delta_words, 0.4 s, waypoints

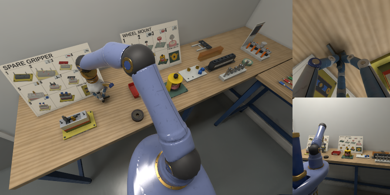R -271 622 455, 1 100 0, -59 0 -81, 8, tips 0 -14 146, 8 4 146, -11 7 146. Base. Head -14 54. Camera 666, 0 81 59, 100 0 0

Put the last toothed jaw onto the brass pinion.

R left 13 up 50 near 25 tipaway 1 cw 30 tipleft 1 close 8t500508496i492496495m509492494 B500500500
